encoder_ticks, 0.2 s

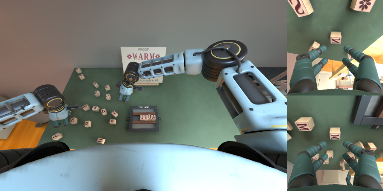R joints 91 4 -112 87 -82 46 77, 410 132 70, -2 39 -92, -100 -4 0, 39, tips 19 -28 131, 19 27 131, -19 27 131, -19 -27 131. L joints 95 99 -121 135 58 -92 59, 268 431 71, -12 37 -92, -95 -31 0, 40, tips 19 28 131, 19 -28 131, -19 -27 131, -19 27 131. Torso joints 702. Base. Head 0 60. Camera 119 2 585, 50 0 -87, 0 -100 0
3088,2097,773,3040,1115,2568,2921,39,19,-28,131,19,27,131,-19,27,131,-19,-27,131,3132,3174,671,3587,2711,998,2723,40,19,28,131,19,-28,131,-19,-27,131,-19,27,131,702,0,0,2048,2047,2732

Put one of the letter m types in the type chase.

3070,2092,759,3030,1103,2552,2919,39,19,-28,131,19,28,131,-19,28,131,-19,-28,131,3132,3174,671,3587,2711,998,2723,40,19,28,131,19,-28,131,-19,-27,131,-19,28,131,702,0,0,2048,2049,2732
